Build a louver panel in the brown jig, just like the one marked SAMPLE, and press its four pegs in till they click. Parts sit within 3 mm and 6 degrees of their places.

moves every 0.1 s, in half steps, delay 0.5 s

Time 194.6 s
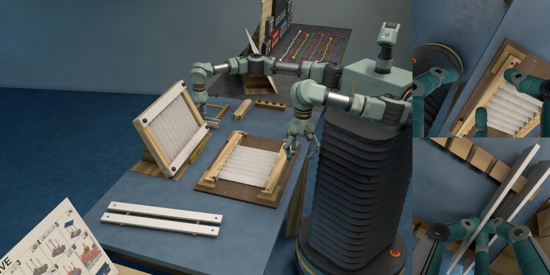C530 R492757750500600501464501407000t500490647i505505646m494505646e562694765 L582715595500600500421500439068t500542647i537479646m464479646e652669587

R539468506504478500500
R556482512509468500500
R570490516510460498500
R578494517512456499500
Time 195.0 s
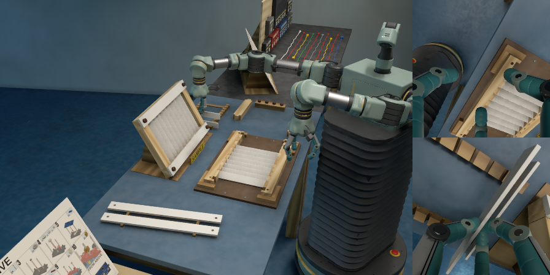C530 R493747750500600501464501407000t500490647i505505646m494505646e562690766 L582715595500600500421500439068t500542647i537479646m464479646e652669587

R582496517512454499500
R584496518512452499500
R584496518513450499500
R582498517513450501500
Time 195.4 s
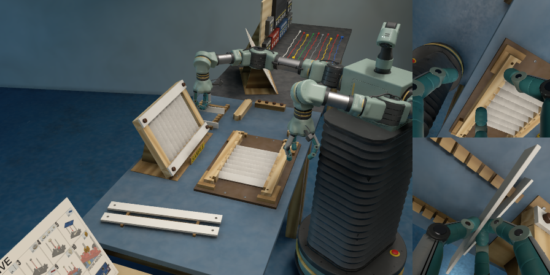C530 R498744751500600504475504403000t500490647i505505646m494505646e564689771 L582715595500600500421500439068t500542647i537479646m464479646e652669587

R581498514513450501500
R578496513512450503500
R573496508512450503500
R566496503511450505500
